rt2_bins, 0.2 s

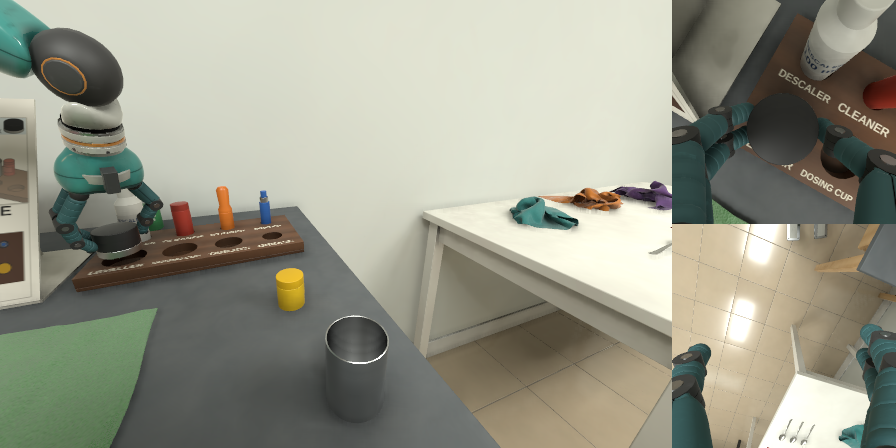R 394 -195 1211, 0 0 -100, 0 100 0, 126, tips 0 -75 146, 12 74 147, -12 74 147. L 193 584 920, -4 41 -91, 100 9 0, 50, tips 0 33 145, 12 -32 147, -12 -34 147. Base. Head 46 21. Camera 173 67 1079, 65 67 -35, 72 -70 0

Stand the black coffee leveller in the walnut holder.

0 128 128 128 128 128 128 0 128 128 128 128 128 128 128 128 128 128 129 124 128 128 127 185 128 128 128 128 128 128 128 128 128 128 128 128 128 128
